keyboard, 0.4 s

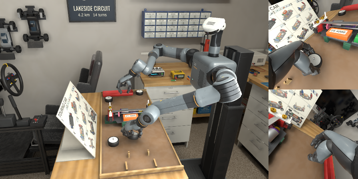R -67 602 1297, 0 100 1, -100 0 4, 31, tips 17 23 123, 26 71 125, 6 70 124, -13 40 67. L 0 687 912, 8 97 24, 96 0 -29, 57, tips 17 -11 124, 27 -84 125, 6 -85 124, -14 -42 56. Base. Camera 737, 0 41 91, 100 -1 0

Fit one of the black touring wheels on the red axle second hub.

L> d1 r2 w12 k23 e12 j10 x14
